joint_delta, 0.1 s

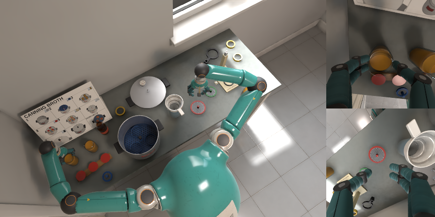R joints 136 104 -76 121 119 -105 -1, 383 -324 214, 0 0 -100, 62 78 0, 39, tips 0 -29 146, 12 28 146, -12 28 147. L joints 128 90 -101 74 -72 86 -82, 557 486 95, 0 0 -100, 0 -100 0, 50, tips 0 35 145, 12 -32 146, -12 -33 146. Torso joints 350. Base. Camera -39 151 1424, 35 -20 -92, -59 -81 -5

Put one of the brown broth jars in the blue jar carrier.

R500501500501500500499501t500499500i500500500m500500500 L509500506496498515500485t500475493i500519496m500519496
